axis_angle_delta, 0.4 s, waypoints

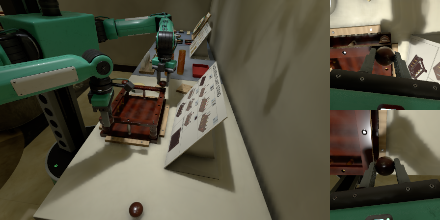R 494 -242 122, 0 1 -100, 45 -89 0, 38. L 565 113 127, 0 0 -100, 100 1 0, 38. Base. Camera 844 -610 514, -28 76 -58, 93 37 5

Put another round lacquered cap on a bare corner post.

right position: -4.8 2.9 0.5; rotation: -0.02 0.01 1.00 17.8; gripper: 0.0
left position: 0.0 0.0 0.0; gripper: 2.9
base: 0.0 0.0 0.0
